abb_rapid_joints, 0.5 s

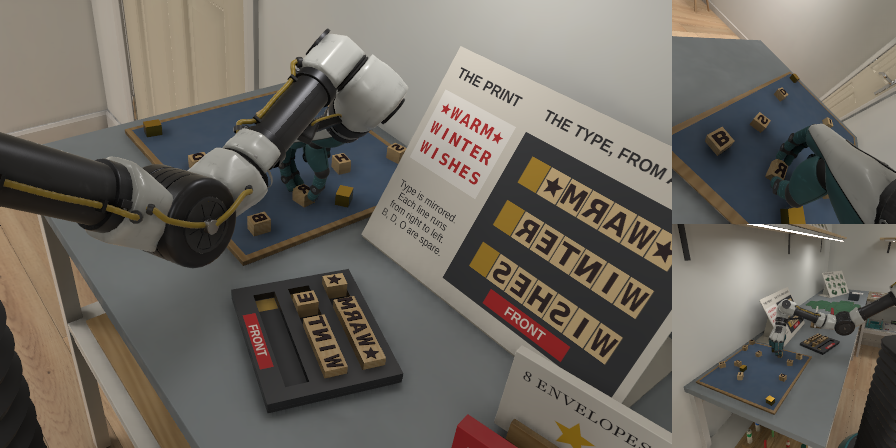R joints 47 17 66 50 -99 -69, 585 -272 35, 0 0 -100, 32 95 0, 23, tips 15 29 124, 23 67 125, 7 66 125, -10 40 63, -21 39 57. Torso joints 312. Base. Camera -206 -663 635, 73 31 -60, 43 -90 6
MoveAbsJ [46.8,16.9,65.7,49.6,-98.9,-69.4], vmax, fine, tool0;
g_MoveTo 22.5;
Set_thumb [15.4,28.9,124.0];
Set_index [23.2,66.7,125.2];
Set_middle [6.8,66.1,125.0];
Set_ring [-9.5,40.2,63.4];
Set_little [-20.7,38.9,57.1];
Set_torso [312.5];
Set_base [0.0,0.0,0.0];

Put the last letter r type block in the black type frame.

MoveAbsJ [44.9,18.9,75.1,51.4,-101.5,-59.7], vmax, fine, tool0;
g_MoveTo 7.8;
Set_thumb [16.1,42.5,119.6];
Set_index [22.3,58.9,123.4];
Set_middle [5.7,58.2,122.1];
Set_ring [-9.4,40.1,58.5];
Set_little [-20.4,39.0,53.3];
Set_base [0.1,0.0,0.0];
